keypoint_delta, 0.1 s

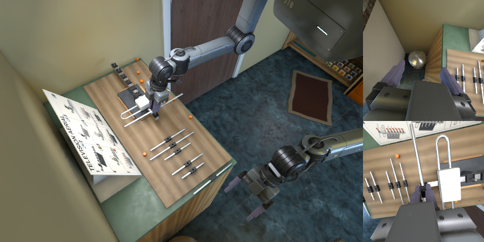R -86 808 577, -17 98 -13, -61 0 80, 15. L 215 760 180, -53 76 -37, -57 0 82, 94. Base. Camera 967, 3 84 54, 100 -4 0

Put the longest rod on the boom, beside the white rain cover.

R500505500491500512509500488 B500500500
